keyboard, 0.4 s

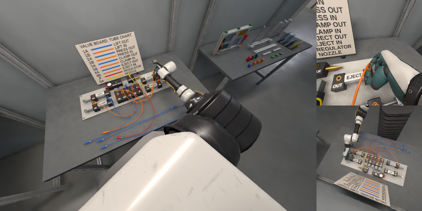R -36 634 667, -55 84 5, 8 -1 100, 3, tips 18 33 107, 18 58 107, 7 45 63, -10 44 55, -22 42 50. Base. Head -45 60. Camera 695, 0 87 50, 100 0 0

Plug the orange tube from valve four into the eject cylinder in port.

> f1 x3 thumb 0 2 -1 index 0 -1 -1
